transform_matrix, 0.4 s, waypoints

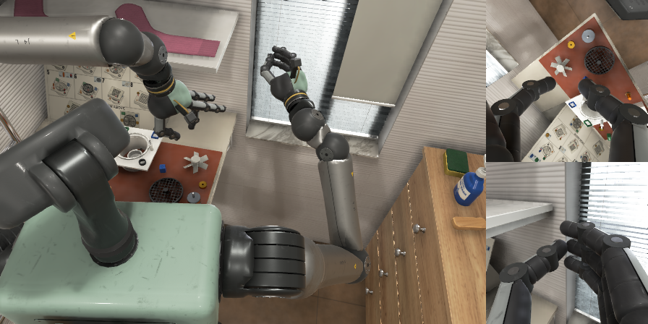R 635 -261 378, 95 30 10, 30 -95 7, 0, tips 0 -8 145, 23 2 146, 0 6 147, -23 2 146. L 417 -43 325, 14 -17 -97, -59 77 -23, 24, tips 0 22 145, 23 -101 130, 0 -20 146, -23 -101 130. Base. Camera -184 -181 944, 63 -1 -77, 2 -100 2
right matrix: -0.118 0.297 0.948 0.635 0.041 -0.952 0.304 -0.261 0.992 0.074 0.100 0.378; gripper: 0.000; thumb: 0.000 -0.008 0.145; index: 0.023 0.002 0.146; middle: 0.000 0.006 0.147; ring: -0.023 0.002 0.146
left matrix: -0.792 -0.594 0.143 0.417 -0.611 0.772 -0.175 -0.043 -0.007 -0.226 -0.974 0.325; gripper: 0.024; thumb: 0.000 0.022 0.145; index: 0.023 -0.101 0.130; middle: 0.000 -0.020 0.146; ring: -0.023 -0.101 0.130
base: 0.000 0.000 0.000

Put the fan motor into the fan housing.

right matrix: -0.118 0.297 0.947 0.635 0.042 -0.952 0.304 -0.262 0.992 0.075 0.100 0.279; thumb: 0.000 -0.006 0.143; middle: 0.000 0.002 0.146
left matrix: -0.792 -0.593 0.143 0.417 -0.610 0.773 -0.174 -0.043 -0.007 -0.226 -0.974 0.227; thumb: 0.000 0.021 0.144; index: 0.023 -0.103 0.129; ring: -0.023 -0.103 0.129
